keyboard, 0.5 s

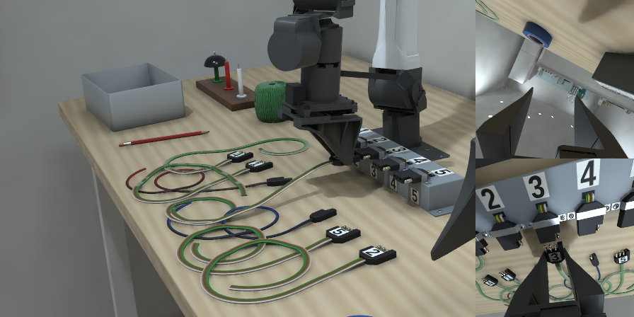R 124 407 1130, -10 99 -5, 34 -1 -94, 32. L 177 357 640, -92 28 -27, 35 26 -90, 75. Camera 459, -3 33 94, 100 9 0

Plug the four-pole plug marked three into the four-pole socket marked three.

R> d7 w1 j1 x11
